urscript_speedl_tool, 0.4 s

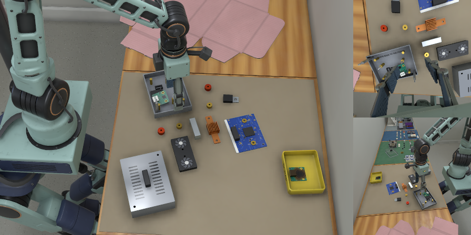R -17 1080 822, 0 100 1, 25 1 -97, 71. Base. Camera 1176, -1 82 57, 100 1 0

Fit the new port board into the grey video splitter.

speedl(in_tool([0.090, 0.151, 0.068, 0.00, 0.00, 0.02]), a=5)
rq_move(124)
set_base([0.000, 0.000, 0.000])
